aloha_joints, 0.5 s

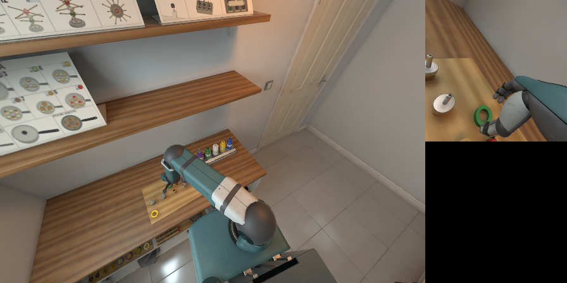R joints -31 82 84 -23 0, 546 312 60, 0 0 -100, 86 52 0, 57, tips 15 11 125, 21 82 125, 4 83 125. Torso joints 931. Base. Camera 13 148 1059, 61 -21 -76, -33 -94 0
[-0.545, 1.436, 1.460, -0.401, 0.002, 0.59, 0.015, 0.011, 0.125, 0.021, 0.082, 0.125, 0.004, 0.083, 0.125, 0.931, 0.000, 0.000, 0.000]

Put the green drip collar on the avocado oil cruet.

[-0.547, 1.518, 1.377, -0.400, 0.004, 0.60, 0.015, 0.010, 0.125, 0.021, 0.083, 0.125, 0.004, 0.083, 0.125, 0.931, 0.000, 0.000, 0.000]
